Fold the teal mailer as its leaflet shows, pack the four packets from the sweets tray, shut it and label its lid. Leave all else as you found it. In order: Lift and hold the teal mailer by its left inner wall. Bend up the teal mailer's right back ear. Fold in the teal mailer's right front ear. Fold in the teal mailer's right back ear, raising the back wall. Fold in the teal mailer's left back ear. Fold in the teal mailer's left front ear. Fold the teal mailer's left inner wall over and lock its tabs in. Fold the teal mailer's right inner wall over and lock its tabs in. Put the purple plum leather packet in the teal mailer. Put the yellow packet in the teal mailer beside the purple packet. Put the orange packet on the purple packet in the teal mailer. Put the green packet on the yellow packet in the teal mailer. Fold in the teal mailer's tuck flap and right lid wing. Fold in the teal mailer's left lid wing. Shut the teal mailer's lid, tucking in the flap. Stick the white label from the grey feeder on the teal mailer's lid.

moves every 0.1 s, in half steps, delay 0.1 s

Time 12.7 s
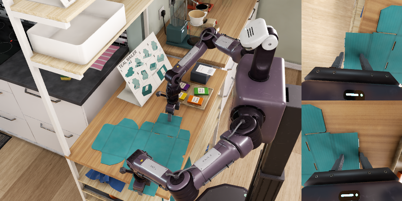C545 R511844563492600495533507594049e568733601 L471844446498599511532490594050e514740388

R501504498 L504500506
R500504491 L507498514
R498504488 L505498513
hold
R500500489 L502496501497500501500
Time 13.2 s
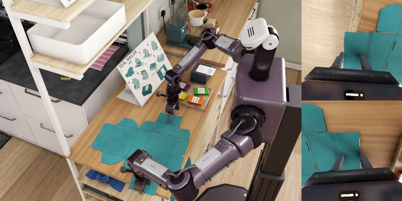C545 R511844563493600496533506594051e567733601 L471844448498599511533490594051e514741388

R500494489 L503492499497500503500
R500486491 L502486501497500501500
R499478493 L505480504
R500474491 L507476509
R500472491497500501500 L507472509503502499500
